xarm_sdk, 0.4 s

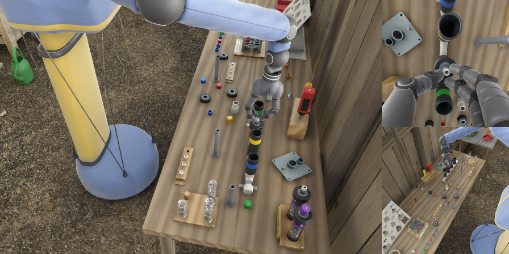R 834 -386 172, -8 -3 -100, -100 5 8, 4, tips 0 -14 177, 15 16 179, -15 9 177. Base. Camera 720 -1337 1019, -11 70 -70, 99 16 0
arm.set_servo_cartesian([834.2, -385.7, 172.0, 175.5, -2.2, -92.5])
arm.set_gripper_position(23)
arm.move_thumb(0.0, -13.9, 177.1)
arm.move_index(15.2, 16.5, 178.7)
arm.move_middle(-15.2, 8.9, 177.1)
base.move(0.0, 0.0, 0.0)

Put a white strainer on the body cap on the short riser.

arm.set_servo_cartesian([833.4, -384.4, 184.5, 175.5, -2.3, -92.5])
arm.set_gripper_position(195)
arm.move_thumb(0.0, -33.2, 177.0)
arm.move_index(15.2, 33.4, 178.5)
arm.move_middle(-15.2, 29.3, 178.1)
